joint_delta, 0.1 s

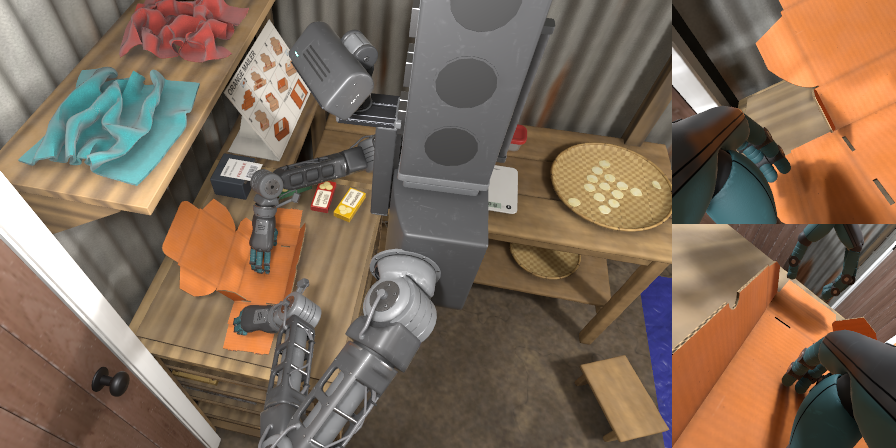R joints 18 30 -37 107 64 -77 -50, 418 -74 26, 1 1 -100, -1 100 1, 84, tips 15 -2 124, 21 96 125, 4 97 125, -12 97 121. L joints 55 62 -100 138 3 -72 104, 378 152 58, 12 -15 -98, -99 -10 -10, 52, tips 15 -14 124, 21 -81 125, 4 -80 125, -12 -81 122. Torso joints 746. Base. Camera 65 652 1216, 12 -59 -80, -98 -19 -2

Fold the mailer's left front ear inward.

R497497493486494505493499t497504501i501500500m498505502r500501500 L478500478528469450538501t500500500i500501500m500500500r500500500 T499 B500500500
